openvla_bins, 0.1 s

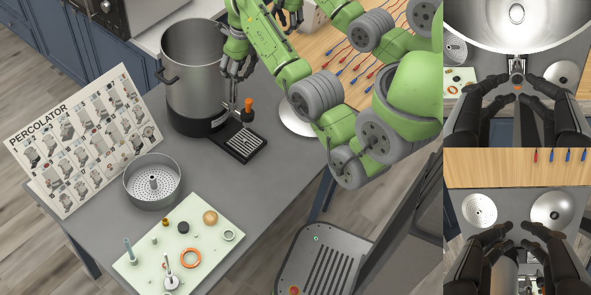R 209 -398 1516, -1 59 81, 75 54 -39, 12, tips 19 -14 146, 18 14 147, -18 14 147, -18 -14 146. L 50 -212 1321, -1 59 81, 69 -58 43, 27, tips 19 22 146, 18 -21 146, -18 -9 142, -18 10 142. Base. Camera 1256, 1 -59 -81

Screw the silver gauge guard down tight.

128 128 128 128 128 128 24 128 128 128 128 128 128 128 128 128 128 128 128 128 128 128 128 126 126 37 128 128 128 128 128 128 128 128 128 128 128 128 128 128 128
